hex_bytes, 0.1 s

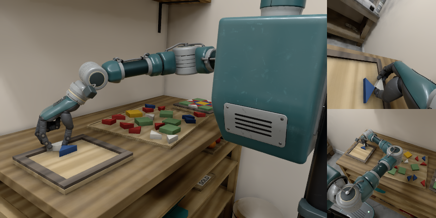R -296 292 661, -3 100 0, -93 -3 -37, 25, tips 15 24 125, 24 63 125, 6 66 126, -10 41 61, -22 40 55. Base. Camera 330, 1 26 97, 100 -5 0

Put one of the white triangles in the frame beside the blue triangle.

800800800800800800E357F87D78078008008007FF812808800800800800800800800800800
